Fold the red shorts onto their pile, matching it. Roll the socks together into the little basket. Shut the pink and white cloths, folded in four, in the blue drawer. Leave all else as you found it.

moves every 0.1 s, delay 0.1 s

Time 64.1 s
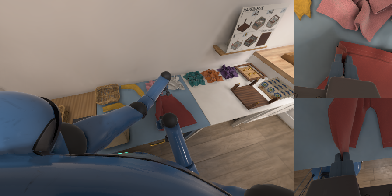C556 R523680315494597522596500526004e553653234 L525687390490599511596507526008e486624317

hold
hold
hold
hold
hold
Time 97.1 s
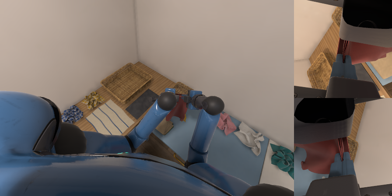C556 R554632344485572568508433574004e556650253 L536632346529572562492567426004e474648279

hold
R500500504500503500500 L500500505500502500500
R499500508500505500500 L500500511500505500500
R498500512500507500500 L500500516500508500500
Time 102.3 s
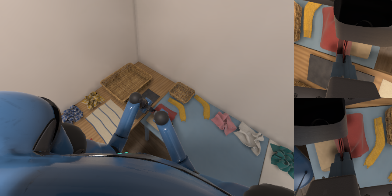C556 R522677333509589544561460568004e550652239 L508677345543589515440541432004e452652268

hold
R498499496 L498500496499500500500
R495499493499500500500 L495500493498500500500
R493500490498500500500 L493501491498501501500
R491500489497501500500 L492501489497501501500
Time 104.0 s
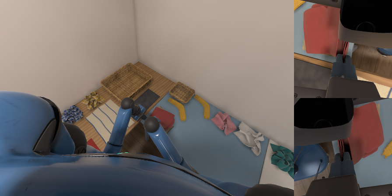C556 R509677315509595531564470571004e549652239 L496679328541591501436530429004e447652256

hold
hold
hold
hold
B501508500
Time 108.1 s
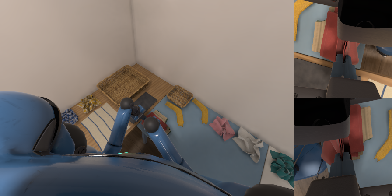C556 R509677315509595531564470571004e549652239 L496679328542591501436530429004e448652256

R503507512499500505500 L502506512499500505500
R502510517499501506500 L502508517499500506500
R502512520499501506500 L502510520499501506500
R504513521498500506500 L504511521498501507500
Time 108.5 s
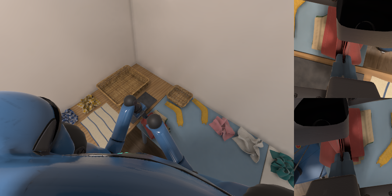C556 R510681321502595530566476571004e548652240 L496682334535594500434524429004e449653262

R507514521497500507500 L506512521497500507500
R510516521496501507500 L510515521495500507500
R512518522495501507500 L512517522494501506500
R514521523494501507500 L514519523494501507500
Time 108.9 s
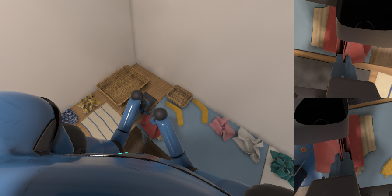C556 R513688330493597525569487572004e548652244 L500688343525597493431513428004e454652274

R515522523493501507500 L514522524493501507500
R514522521492501507500 L514522522493500507500
R513521518493501506500 L514522519493500507500
R512520515494500506500 L512521515494500506500
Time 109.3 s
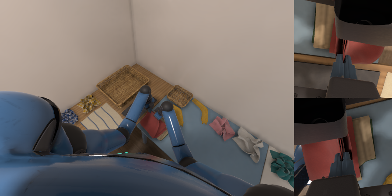C556 R519698340482597514570503571004e548650253 L506698353514597482430497429004e462647289

R511520512494500506500 L510520513495500505500
R510520511495500505500 L509521511495500505500
R508520510495500505500 L509520510495500505500
R508520509495500505500 L508519510496500505500
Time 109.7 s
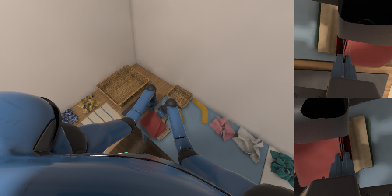C556 R524707346474596506569515571004e549648262 L511707358506596473431485430004e470641302

R507518508496500504500 L507518509496500505500
R506514507497500503500 L506515507497500504500
R505510505498500502500 L504510504498500502500
R502506502499500501500 L501505501499500501500
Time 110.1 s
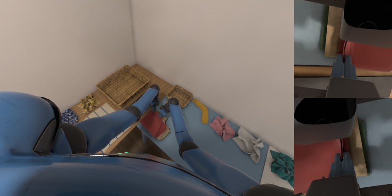C556 R527715349468595499568524570004e551644271 L514715362500595468432476431004e479629316

hold
hold
hold
hold
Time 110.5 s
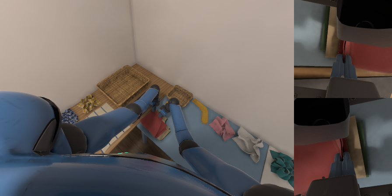C556 R527715350468595499568524569004e551644272 L514715362500595468432476431004e479628317

L501500501500500499510
L502500502501500498516
L502500503503500498500
L502500504503500498526
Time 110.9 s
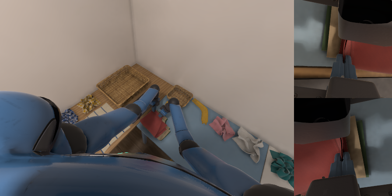C556 R527716349468595499568524569004e551644272 L515716363502595470431479430008e478629316

L503500504503500497500
L503500505503500497500
L504500506504500496500
L505498507504500496510
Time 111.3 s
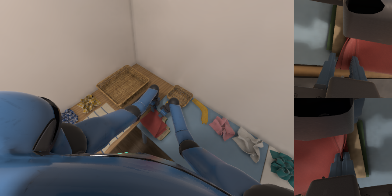C556 R527716350468595499568524569004e551644272 L516716365506596474431485430030e478630315

L504496507504500496500
L504495508504500496500
L503494507504500496500
L501493507504500497507
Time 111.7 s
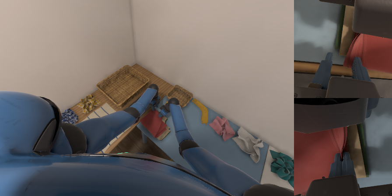C556 R527716350468595499568524569004e551644272 L518714368512597479430493429040e476632313

L497490505503499498500
L492486503502498499506
L488483502502498500500
L484482501503498501507
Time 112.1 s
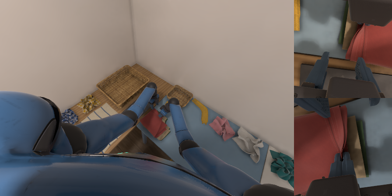C556 R527716349468595499568524569004e551644272 L516709370515598484431498428053e473635310

L483484500503497501500
L483489498502498502509
L483495495502499502500
L482500491502499502508
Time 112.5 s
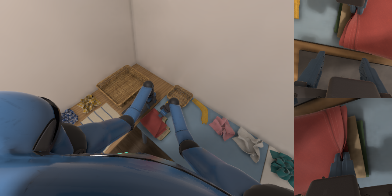C556 R527716350468595499568524569004e551644272 L509703370513599489433500425069e469640305

L480502487501500502500
L478503486501500502509
L478505485502500502500
L479506484501500502508
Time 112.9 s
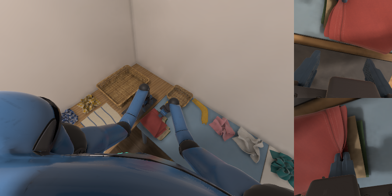C556 R527716349468595499568524569004e551644272 L499704365510599491434500425086e464644297

L482506485501500502500
L485507487
L489510489501500501500
L492515491
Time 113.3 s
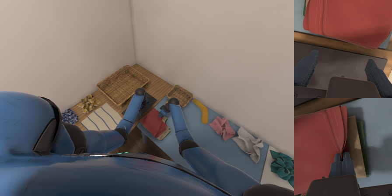C556 R527716350468595499568524569004e551644272 L492707359508599493434500425094e459648289

L493519492500500501500
L494521493
L495519495501500501500
L497515496
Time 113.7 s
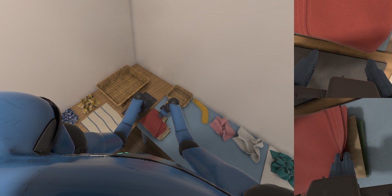C556 R527716350468595499568524569004e551644272 L489715355507600494434500425094e458649285

L498508497
L499502499
L500500500
hold
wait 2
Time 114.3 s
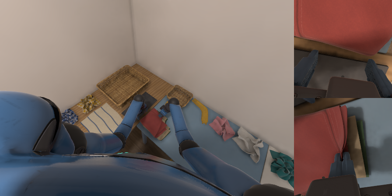C556 R527716349468595499568524569004e551644272 L488719355507600494434500425094e457650283

hold
L501499500
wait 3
L501503499
L503506497501501501500
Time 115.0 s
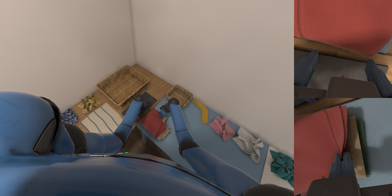C556 R527716350468595499568524569004e551644272 L489719355507600494434500425094e457650283

L504506496502501502500
L505505496502500502500
R501500499 L506502495
R502500499 L505500495501500501500
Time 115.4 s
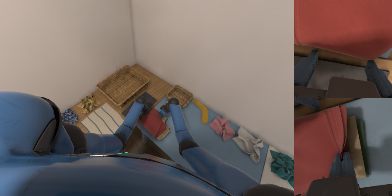C556 R527716350468595499568524569004e551644272 L490721353504600496433500425094e458650282

R503500498 L505500495501500502500
R504499497500499500500 L506500495
R505500497500498500500 L506499495501500501500
R506500497 L506499494
